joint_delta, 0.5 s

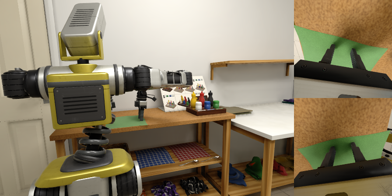R joints 82 69 -92 112 -93 78 -45, 394 -287 14, 0 10 -99, -100 3 0, 46. L joints 88 1 -98 82 -89 76 -11, 406 -92 18, -2 -10 -99, 100 -3 -2, 46. Torso joints 349. Base. Camera -627 -72 301, 96 -25 -15, -26 -97 -4

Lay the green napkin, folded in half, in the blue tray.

R497499499498498496498499 L495498497495497497498500 B500500500
